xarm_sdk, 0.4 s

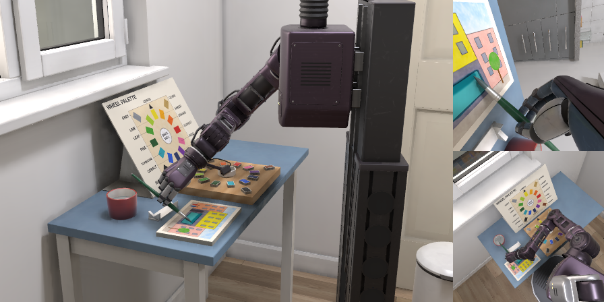R 405 35 66, 59 -17 -79, 26 96 -1, 8, tips 12 28 105, 19 49 105, 5 48 105, -9 36 47, -18 35 43. Base. Camera 131 1308 623, 9 -95 -31, -100 -9 -1
arm.set_servo_cartesian([404.5, 34.7, 65.9, -179.6, 37.9, 165.0])
arm.set_gripper_position(88)
arm.move_thumb(12.2, 27.7, 104.6)
arm.move_index(19.5, 48.9, 105.0)
arm.move_middle(5.2, 48.4, 104.9)
arm.move_ring(-8.7, 36.1, 47.0)
arm.move_little(-18.0, 34.7, 43.1)
base.move(0.0, 0.0, 0.0)

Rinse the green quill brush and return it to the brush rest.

arm.set_servo_cartesian([407.8, 28.0, 66.7, -179.6, 37.9, 165.0])
arm.set_gripper_position(0)
arm.move_thumb(13.6, 43.4, 99.4)
arm.move_index(18.5, 43.1, 103.0)
arm.move_middle(4.6, 40.2, 100.8)
arm.move_ring(-8.8, 36.3, 46.6)
arm.move_little(-17.6, 34.7, 43.2)
